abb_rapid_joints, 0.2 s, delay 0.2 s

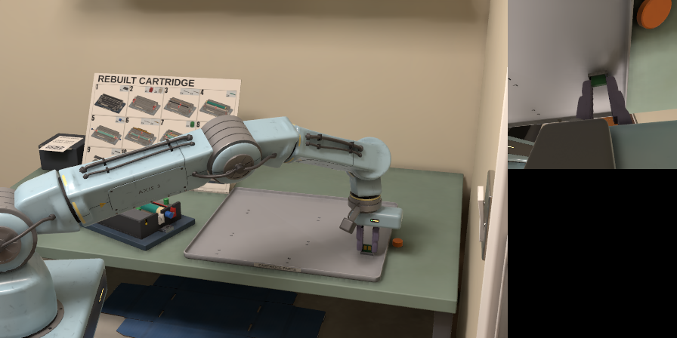R joints -15 73 22 41 -46 81 -64, 718 267 808, 0 0 -100, 95 -32 0, 19. Torso joints 491. Base. Camera 447 -1078 1529, 3 93 -37, 100 -4 -2
MoveAbsJ [-15.3,73.1,21.8,41.4,-45.5,81.0,-63.8], vmax, fine, tool0;
g_MoveTo 19.0;
Set_torso [490.9];
Set_base [0.0,0.0,0.0];

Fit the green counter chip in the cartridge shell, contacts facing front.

MoveAbsJ [-15.3,71.5,21.7,41.8,-45.5,82.3,-64.5], vmax, fine, tool0;
g_MoveTo 13.2;
Set_base [0.0,0.1,0.0];
